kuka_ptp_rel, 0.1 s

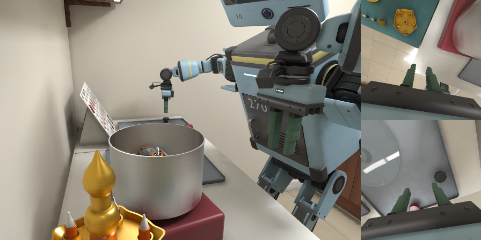R joints 113 118 -101 92 91 -77 -5, 186 -718 888, 1 1 -100, -36 -93 -1, 55. L joints 152 66 -111 123 -70 94 -124, 389 313 1079, 1 0 -100, 2 -100 0, 27. Torso joints 431. Base. Camera 770 636 1261, -43 -86 -28, -90 44 2

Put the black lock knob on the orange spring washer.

R: PTP_REL {A1 0.24, A2 -1.14, A3 -1.34, A4 -4.43, A5 1.02, A6 0.74, A7 -3.02}
L: PTP_REL {A1 -0.16, A2 -0.01, A3 -0.10, A4 -0.03, A5 -0.10, A6 -0.11, A7 -0.05}
